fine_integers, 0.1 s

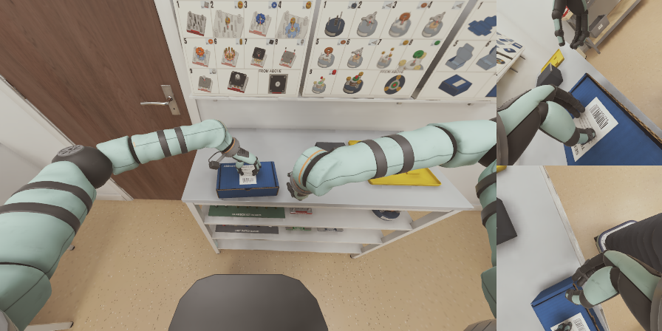R 412 -131 136, 83 20 -52, -47 -25 -84, 16, tips 13 25 104, 17 54 105, 4 54 105. L 486 1 75, 1 -1 -100, -5 100 -1, 30, tips 12 -18 104, 17 -61 105, 4 -61 105. Base. Head 0 45. Camera 118 -1 549, 65 0 -76, 0 -100 0
41227,-13068,13596,-18576,12662,-8403,1583,1266,2542,10410,1740,5382,10496,370,5388,10508,48585,86,7524,-833,31344,-121,2968,1235,-1828,10420,1734,-6062,10496,353,-6050,10529,0,0,0,5,7801

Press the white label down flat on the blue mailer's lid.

41242,-12991,13586,-18581,12669,-8431,1639,1253,2523,10412,1742,5361,10491,373,5396,10505,47105,58,8167,-834,31358,-154,2970,1235,-1881,10452,1728,-5995,10498,356,-6069,10537,2,19,-1,8,7800
